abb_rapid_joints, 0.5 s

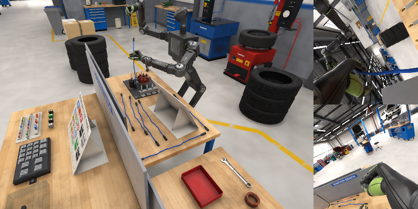R joints 98 55 -30 100 85 -85 89, 461 -232 1459, 34 84 -42, 93 -35 5, 0, tips 15 43 124, 24 50 125, 6 50 125, -10 40 63, -21 39 58. L joints 71 37 -79 101 -4 8 -3, 549 -55 1133, 83 -56 -3, 55 82 -15, 26, tips 14 -26 124, 23 -67 126, 6 -67 125, -10 -41 66, -21 -40 59. Torso joints 456. Base. Camera 1011 1430 1708, -36 -72 -59, -90 44 0
T_ROB_R: MoveAbsJ [97.8,54.8,-29.8,100.0,84.6,-85.3,88.5], vmax, fine, tool0;
T_ROB_R: g_MoveTo 0.0;
T_ROB_R: Set_thumb [15.1,43.0,123.7];
T_ROB_R: Set_index [23.8,49.7,125.2];
T_ROB_R: Set_middle [6.3,49.6,124.8];
T_ROB_R: Set_ring [-10.0,40.2,63.3];
T_ROB_R: Set_little [-21.4,39.0,57.5];
T_ROB_L: MoveAbsJ [70.8,36.9,-78.6,101.3,-4.0,8.4,-2.7], vmax, fine, tool0;
T_ROB_L: g_MoveTo 25.7;
T_ROB_L: Set_thumb [14.4,-26.4,124.2];
T_ROB_L: Set_index [23.3,-67.2,125.5];
T_ROB_L: Set_middle [6.1,-67.1,125.2];
T_ROB_L: Set_ring [-9.7,-40.6,66.3];
T_ROB_L: Set_little [-21.5,-39.5,59.4];
Set_torso [456.3];
Set_base [0.0,0.0,0.0];

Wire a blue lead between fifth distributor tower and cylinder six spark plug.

T_ROB_R: Set_thumb [15.2,46.0,122.7];
T_ROB_R: Set_index [22.8,48.7,124.2];
T_ROB_R: Set_middle [6.3,48.6,123.8];
T_ROB_R: Set_ring [-9.9,41.2,59.7];
T_ROB_R: Set_little [-20.4,40.0,54.5];
T_ROB_L: Set_thumb [14.5,-26.2,124.3];
T_ROB_L: Set_index [23.2,-67.4,125.5];
T_ROB_L: Set_middle [6.0,-66.8,125.7];
T_ROB_L: Set_ring [-9.7,-40.5,66.4];
T_ROB_L: Set_little [-20.9,-39.6,58.9];
Set_base [-0.3,-0.1,0.0];
